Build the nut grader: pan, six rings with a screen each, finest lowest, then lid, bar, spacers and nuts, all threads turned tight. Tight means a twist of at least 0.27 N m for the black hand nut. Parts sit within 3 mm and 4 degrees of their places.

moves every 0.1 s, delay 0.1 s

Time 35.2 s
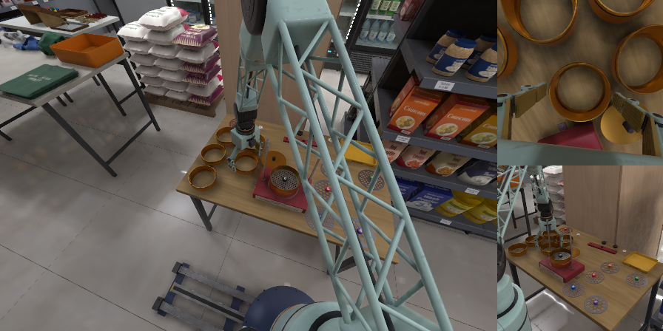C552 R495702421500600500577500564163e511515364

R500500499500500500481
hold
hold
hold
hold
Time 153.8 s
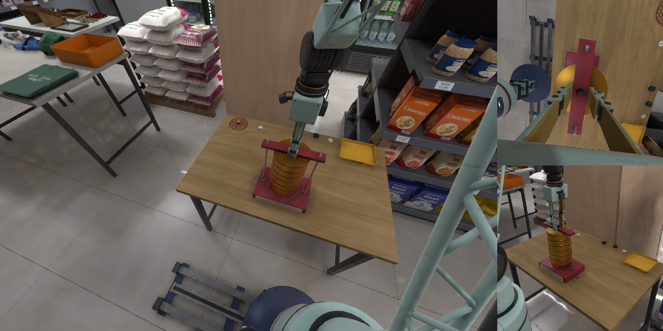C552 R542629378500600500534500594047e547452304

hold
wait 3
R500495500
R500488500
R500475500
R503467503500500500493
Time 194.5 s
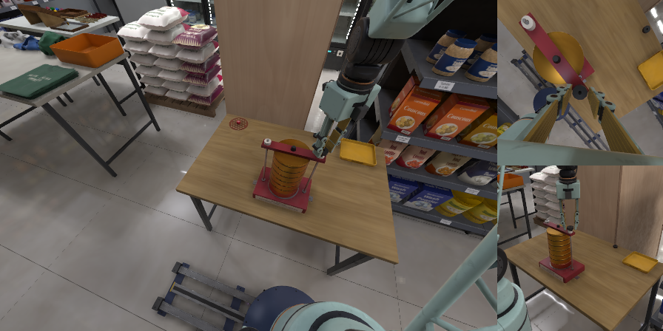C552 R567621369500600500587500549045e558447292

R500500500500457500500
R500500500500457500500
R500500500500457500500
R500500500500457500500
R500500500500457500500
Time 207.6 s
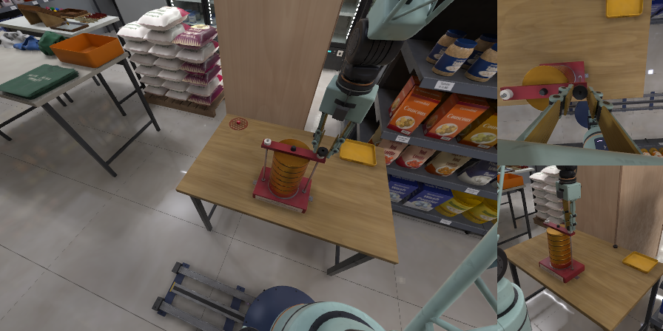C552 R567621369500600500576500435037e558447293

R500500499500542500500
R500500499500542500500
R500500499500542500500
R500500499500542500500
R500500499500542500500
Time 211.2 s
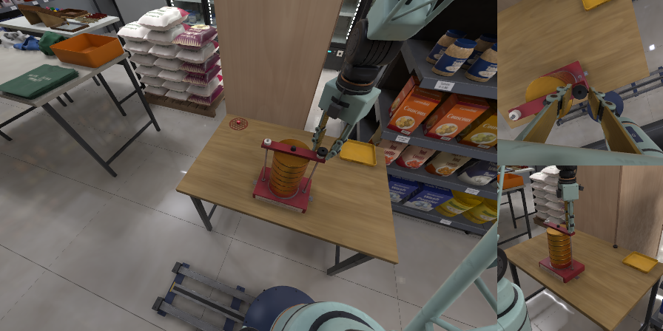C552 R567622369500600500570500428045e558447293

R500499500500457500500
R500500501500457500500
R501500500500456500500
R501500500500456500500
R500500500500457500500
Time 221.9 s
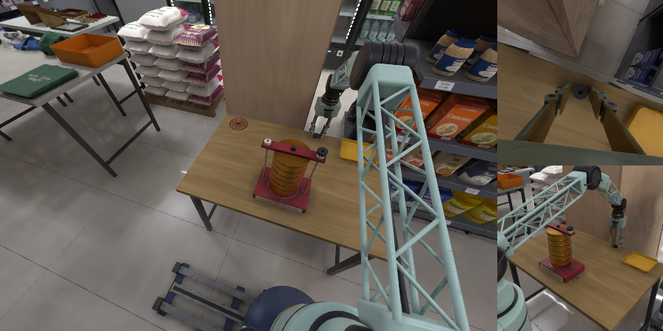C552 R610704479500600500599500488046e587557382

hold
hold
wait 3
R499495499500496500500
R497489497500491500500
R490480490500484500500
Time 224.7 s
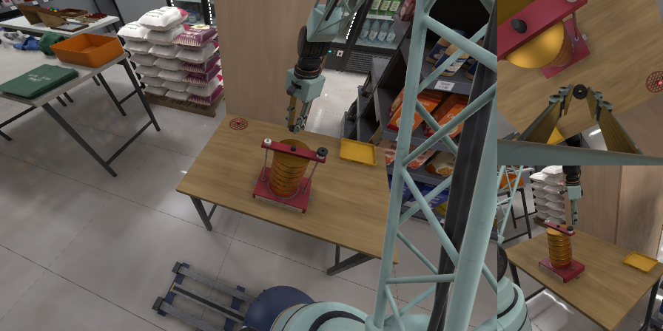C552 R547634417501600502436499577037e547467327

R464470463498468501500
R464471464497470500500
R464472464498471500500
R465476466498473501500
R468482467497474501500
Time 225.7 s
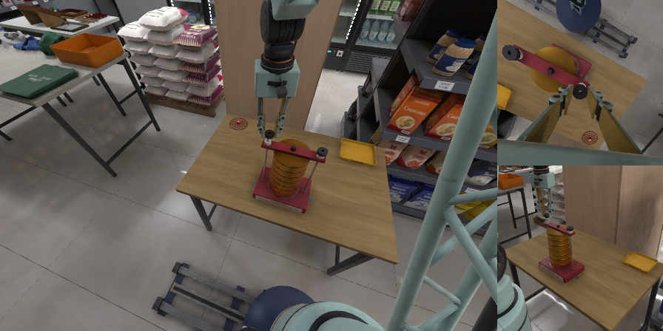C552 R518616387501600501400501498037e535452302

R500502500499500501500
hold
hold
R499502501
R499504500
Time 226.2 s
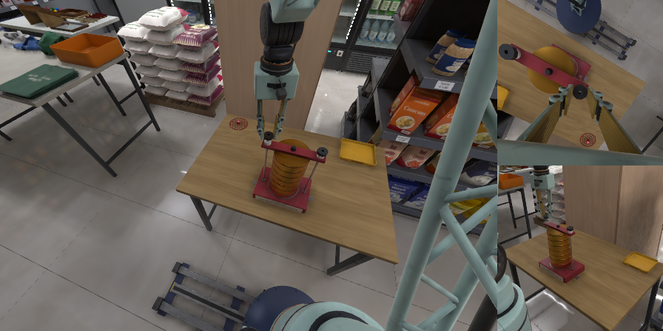C552 R518617387500600500400500498037e535452302

R500506500
R500505500
R500504500
R500504500
R500504500
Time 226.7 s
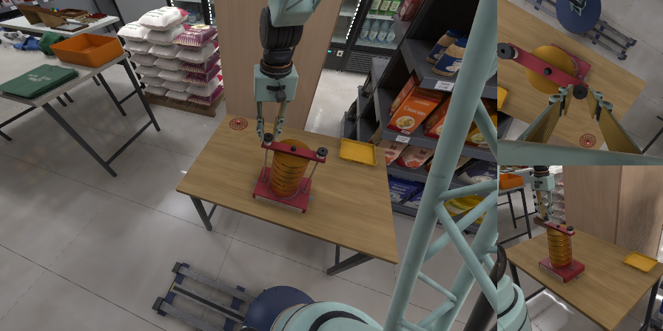C552 R518620387500600500400500498037e535453304

R500504500
hold
hold
R500502499500517500500
R500502499500534500500
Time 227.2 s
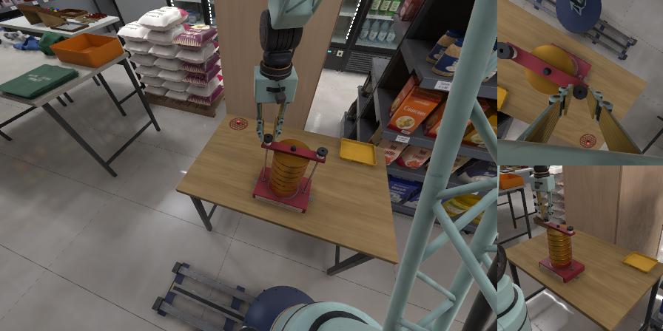C552 R518620387500600500400500498037e535453304

R500502500500542500500
R500502500499542500500
R500502500500543500500
R500502499500543500500
R500502499500543500500
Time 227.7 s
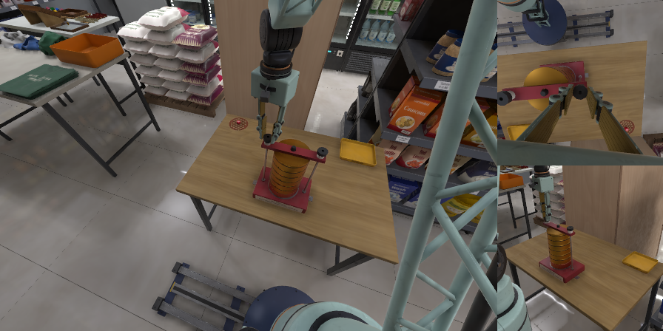C552 R518620387500600500421500561037e535453304

R500502500500543500500
R500502499500543500500
R500502500500542501500
R500502499500542501500
R500502499500543500500
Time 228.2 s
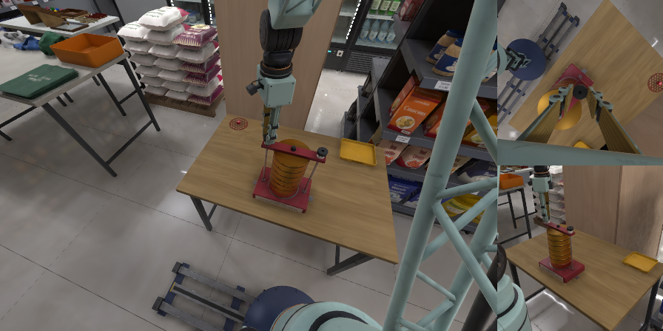C552 R518620387500600500485500599037e535453304

R500502499500543500500
R500502499500543500500
R500502499500543500500
R500502499500542500500
R500502499500542500500
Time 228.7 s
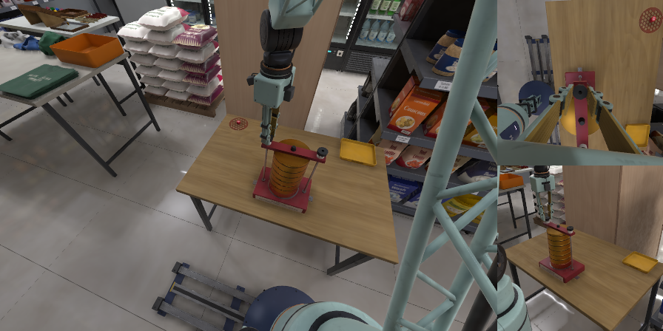C552 R518620387500600500563500578037e535453304

R500502499500543500500
R500502499500543500500
R500502499500543500500
R500502499500542500500
R500502499500542500500
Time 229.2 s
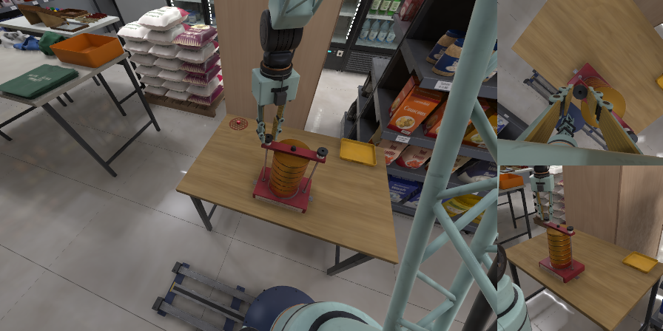C552 R518621387500600500598500521037e535453304

R500502499500543500500
R500502499500543500500
R500502499500543500500
R500502499500543500500
R500502499500542500500
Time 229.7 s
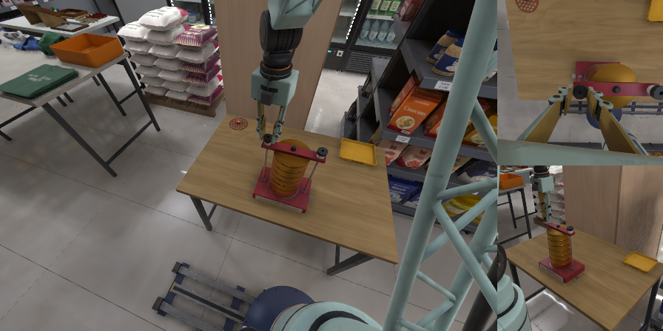C552 R518621387500600500585500448037e535453304

R500502499500542500500
R500502499500543500500
R500502499500543500500
R500502499500543500500
R500502499500542500500
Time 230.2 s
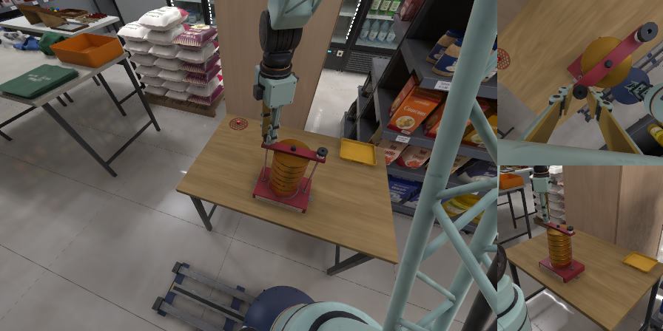C552 R517621387500600500519500402037e535453304

R500503499500543500500
R500503499500543500500
R500503499500543500500
R500503499500542500500
R500503499500542500500
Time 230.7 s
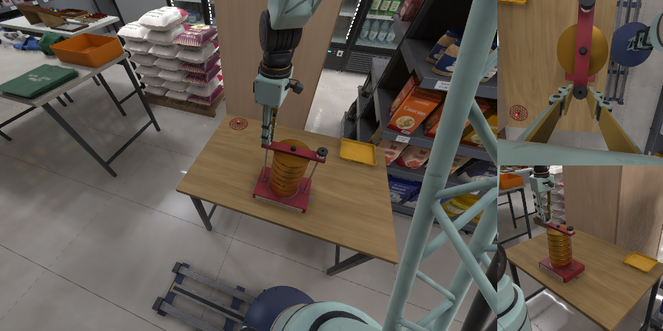C552 R517621387500600500453500412037e535454305

R500503499500543500500
R500503499500540500508
R500503499500526500500
hold
R500502500500502500500
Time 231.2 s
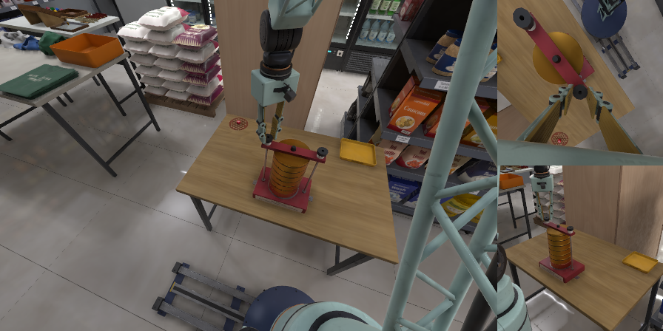C552 R518621387500600500408500461045e535454305

hold
R500499500
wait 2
R500500500500483500500
R500500500500465500500
R500500500500456500500
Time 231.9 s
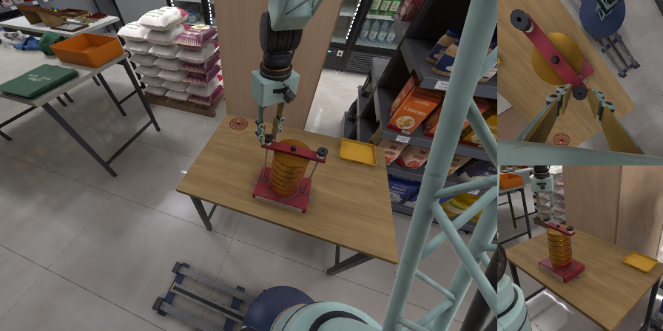C552 R517621387500600500411500454045e535454305

R500500500500456500500
R500500500500457500500
R500500499500457500500
R500500499500457500500
R500500500500457500500
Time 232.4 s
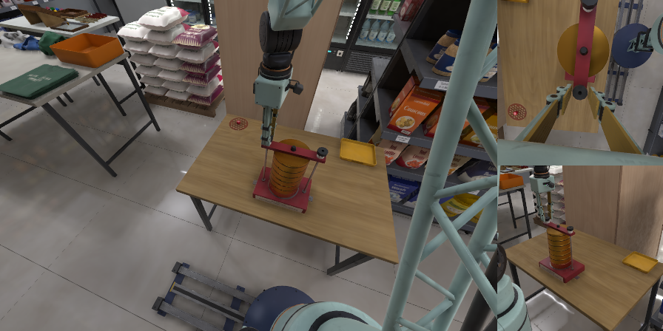C552 R517621387500600500470500405045e535454305

R500500500500457500500
R500500500500457500500
R500500500500457500500
R500500500500456500500
R500500500500456500500
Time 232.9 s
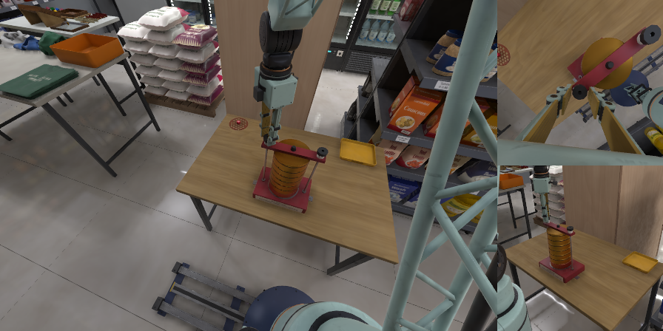C552 R517621387500600500545500411045e535453305

R500500499500457500500
R501500500500457500500
R501500500500457500500
R500500500500457500500
R500500500500457500500
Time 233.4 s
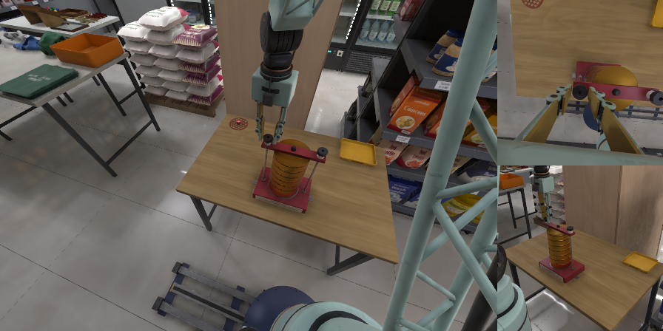C552 R518621387500600500597500476045e535453304

R500501500500456500500
R501500500500456500500
R500500500500457500500
R500500501500457499500
R500500501500457499500
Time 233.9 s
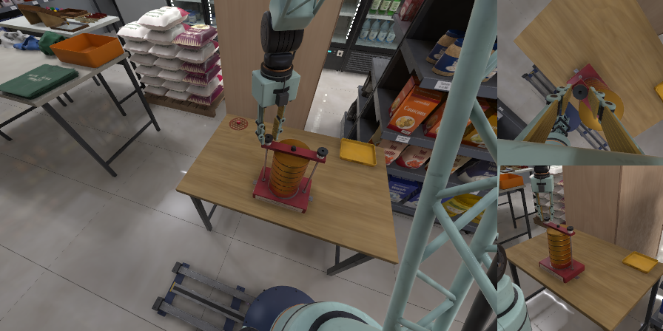C552 R518621387500600500589500545045e535453305

R500500500500457500500
R500500500500457500500
R500500500500457500500
R500500500500457500500
R500500500500457500500
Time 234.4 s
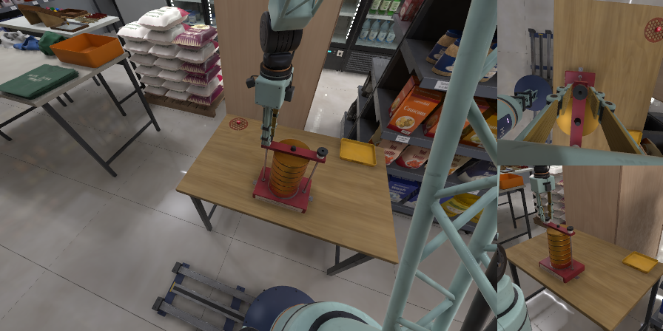C552 R518621387500600500532500595045e535454305

R500500501500457500500
R499500501500456500500
R500500500500456500500
R500500500500457500500
R500500500500457500500
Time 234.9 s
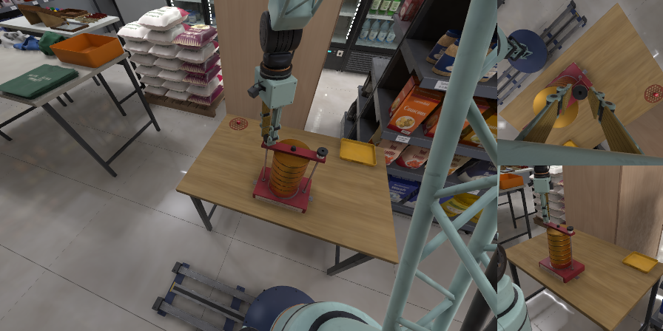C552 R518621387500600500449500586045e535454305

R500500500500457500500
R500500500500457500500
R500500500500457500500
R499500500500467500500
R499500500500484500500
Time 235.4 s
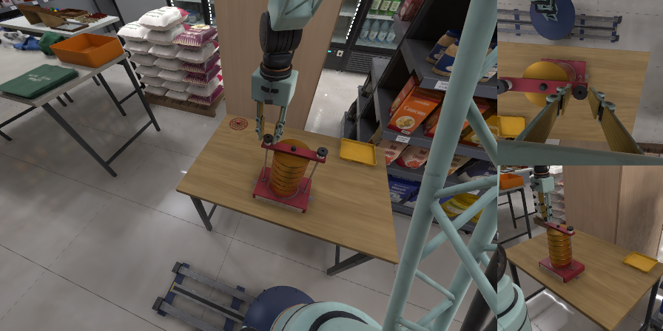C552 R518621387500600500404500527045e535454305

R500500500
R501500500500501500490
hold
hold
hold
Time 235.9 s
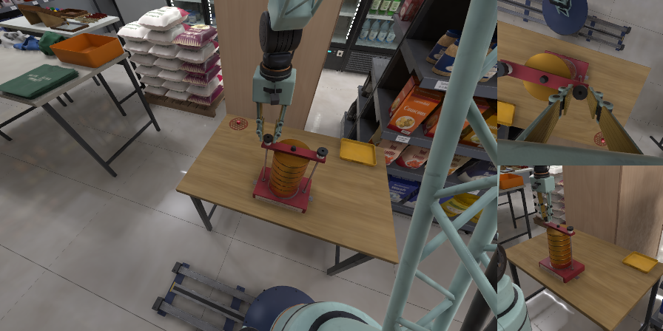C552 R518621387500600500402500520037e535454305

hold
R500500500500511500500
R500500500500527500500
R500500500500539500500
R500500500500543500500
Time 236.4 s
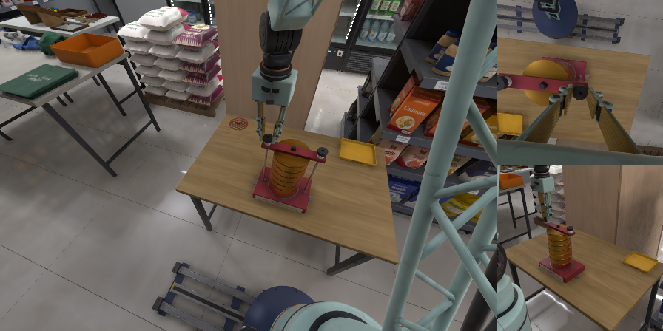C552 R518621387500600500413500550037e535454305

R500500500500544500500
R500500500500544500500
R500500500500544500500
R500500500500543500500
R500500500500543500500
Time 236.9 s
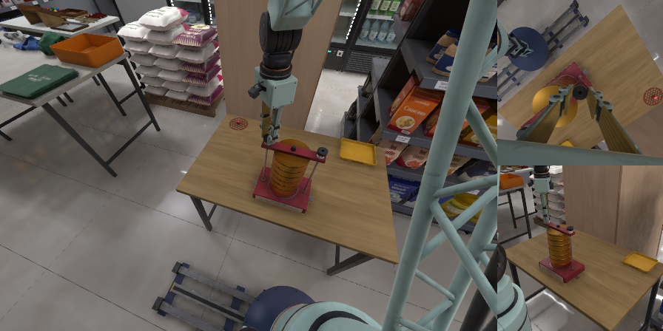C552 R518621387500600500474500597037e535454305

R500500500500543500500
R500500500500544500500
R500500500500544500500
R500500500500543500500
R500500500500543500500
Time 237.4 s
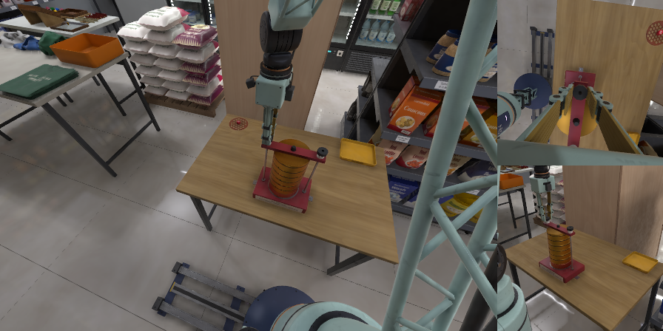C552 R518621387500600500550500587037e535454305

R500500500500543500500
R500500499500543500500
R500500499500543500500
R500500499500544500500
R500500499500544500500
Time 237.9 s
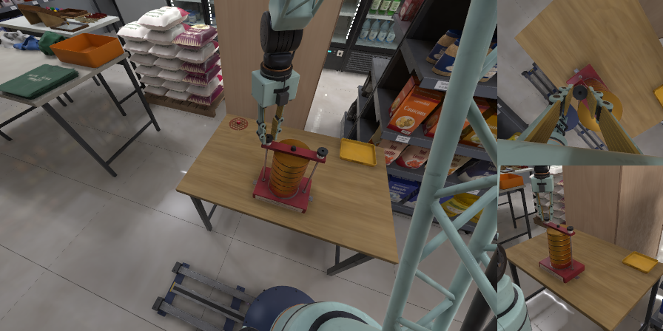C552 R518621387500600500596500527037e535454305

R500500499500543500500
R500500499500543500500
R500500499500543500500
R500500499500543500500
R500500499500543500500
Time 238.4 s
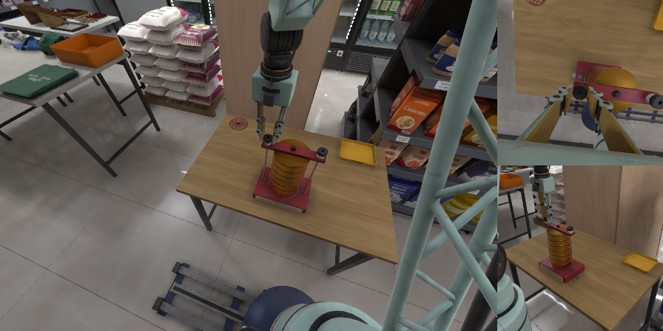C552 R518621387500600500587500451037e535454305

R500500499500544500500
R500500499500544500500
R500500499500543500500
R500500499500543500500
R500500499500543500500
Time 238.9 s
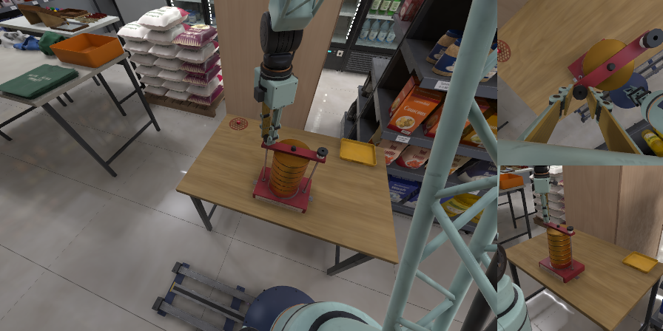C552 R518621387500600500535500406037e535454305

R500500499499543500500
R500500499499543500500
R500500500500543500500
R500500500500544500500
R500500500500544500500
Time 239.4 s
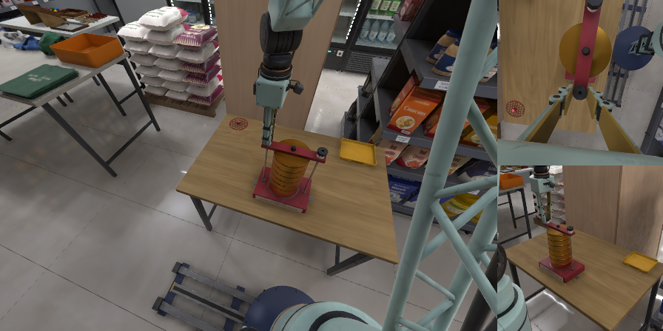C552 R518622387500600500452500412037e535454305

R500500500500543500500
R500500500500543500500
R500500500500538500508
R500500500500523500500
hold
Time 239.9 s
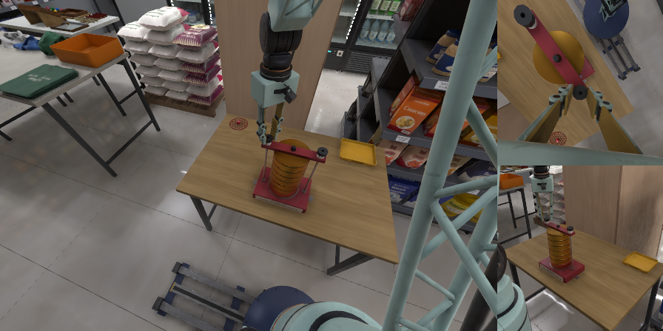C552 R518622387500600500408500460037e535454305

hold
hold
hold
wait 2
R500500500500483500500
R499500500500466500500
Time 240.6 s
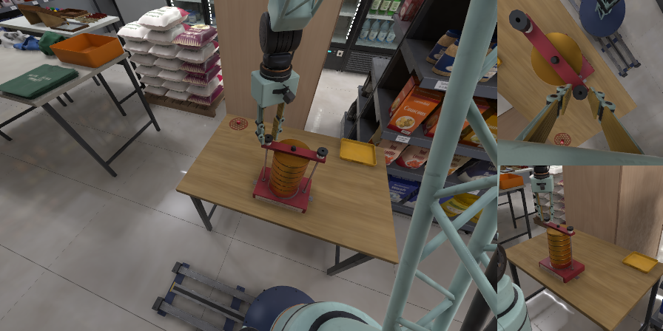C552 R518622387500600500408500461045e535454305

R499500499500457500500
R500500499500456500500
R500500500500456500500
R500500500499457500500
R500500500499457500500
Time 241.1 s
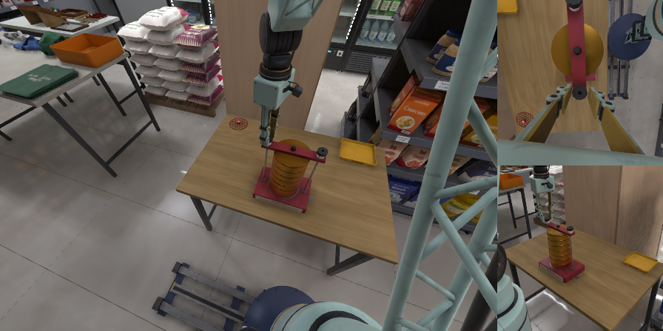C552 R517622387500600500462500407045e534454305

R500500500500457500500
R500500500500457500500
R500500500500457500500
R500501500500457500500
R501500500500457500500
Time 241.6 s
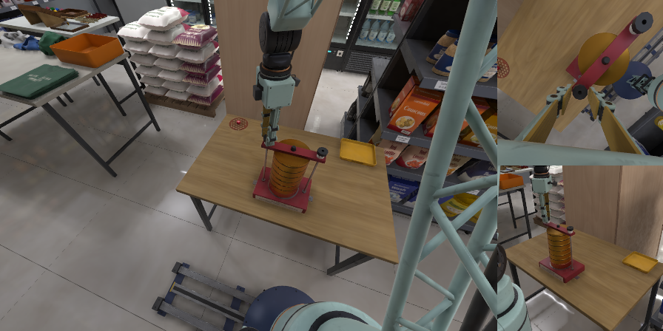C552 R517622387500600500531500405045e534454305

R500500500500457500500
R500500500500457500500
R500500499500457500500
R500500500500457500500
R500500500500457500500
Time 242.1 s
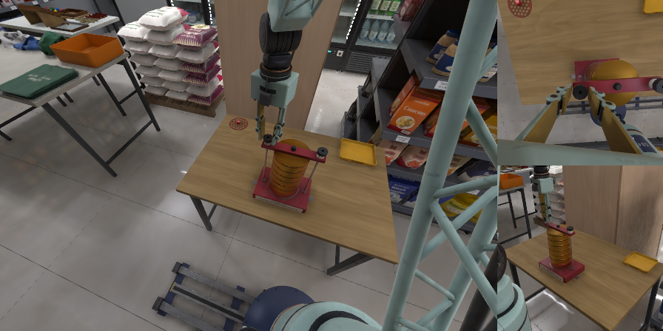C552 R518622387500600500592500461045e535454305

R500500500500457500500
R501500500500457500500
R501500500500457500500
R500500500500457500500
R500500500500457500500
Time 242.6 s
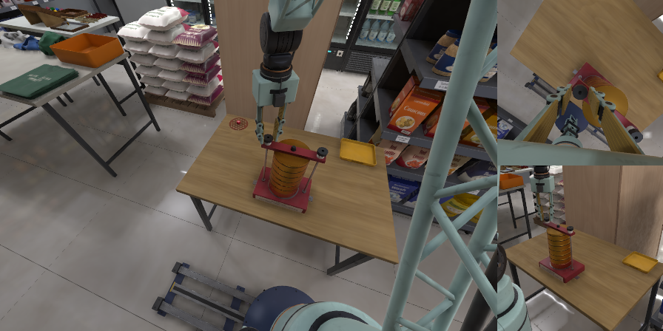C552 R518622387500600500596500529045e535454305

R500500500500457500500
R500500500500457500500
R500500500500457500500
R500500500500457500500
R500500501500457500500
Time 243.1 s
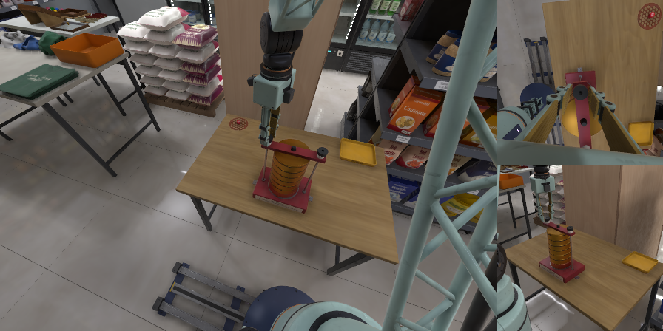C552 R518622387500600500541500591045e535454305

R500500500500457500500
R500500500500457500500
R500500500500457500500
R500500501500457500500
R500500500500457500500
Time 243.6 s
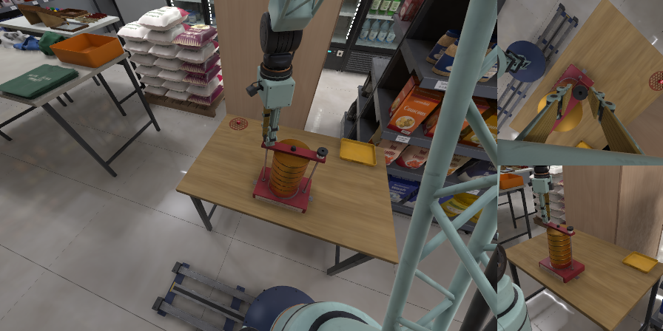C552 R518622387500600500465500594045e535454305

R500500500500457500500
R500500500500457500500
R500500500500457500500
R500500500500457500500
R500500500500468500500
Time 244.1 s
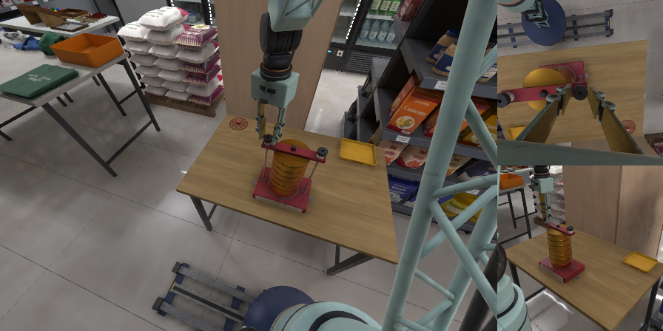C552 R518622387500600500409500543045e535454305

R500500500500484500500
hold
R500500500500500500490
hold
hold
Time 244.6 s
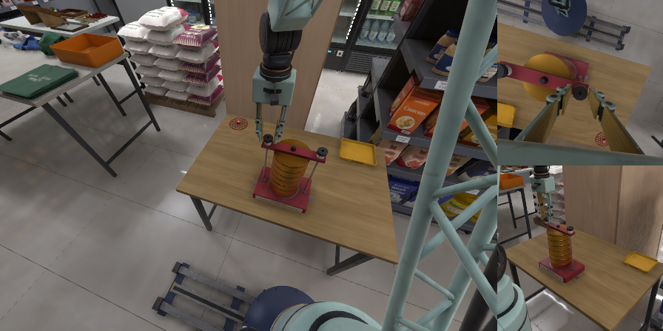C552 R518622387500600500402500521045e534454305

hold
hold
R500499500500511500500
R500499500500528500500
R500499500500540500500
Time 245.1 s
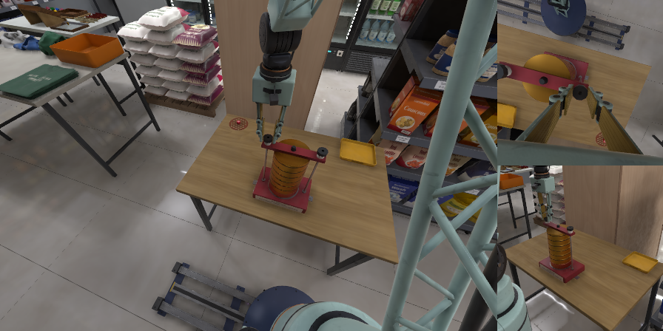C552 R518622387500600500404500526037e534454305

R500499500500543500500
R500499500500543500500
R500499500500543500500
R500499500500543500500
R500499500500544500500
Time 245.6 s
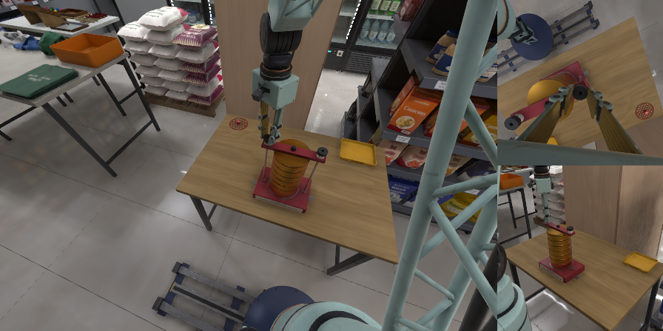C552 R518622387500600500454500589037e535454306

R500499500500544500500
R500499500500543500500
R500499500500543500500
R500499500500543500500
R500499499500543500500
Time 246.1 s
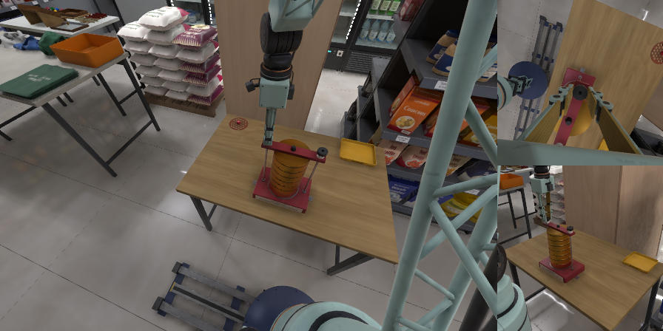C552 R518622387500600500522500598037e535454305

R500499499500543500500
R500499499500544500500
R500499499500543500500
R500499499500543500500
R500499499500543500500
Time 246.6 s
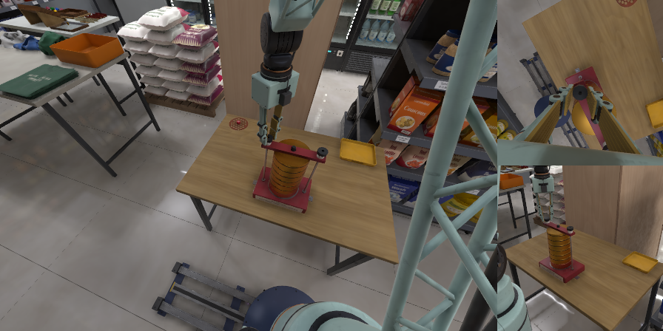C552 R518622387500600500584500554037e535454305

R500499499500544500500
R500499499500544500500
R500499499500543500500
R500499499500543500500
R500499499499543500500
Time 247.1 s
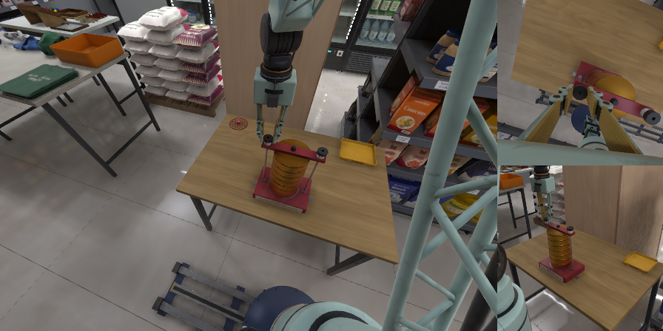C552 R518622387500600500596500472037e535454305

R500499499499543500500
R500499499500543500500
R500499499500543500500
R500499499500543500500
R500499499500543500500
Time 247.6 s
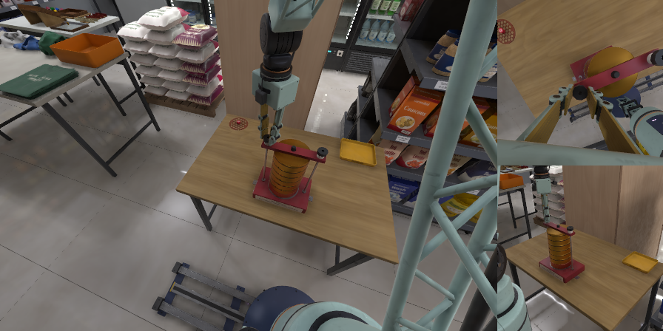C552 R518622387500600500555500417037e535454305

R500500499500543500500
R500500499500543500500
R500500499500544500500
R500500499500544500500
R500500500500543500500
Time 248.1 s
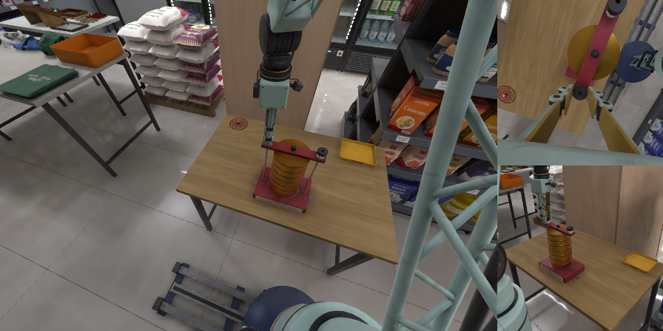C552 R518622387500600500481500402037e534454305

R500500500500543500500
R500500500500543500500
R500500500500543500500
R500500500500538500509
R500499500500523500500
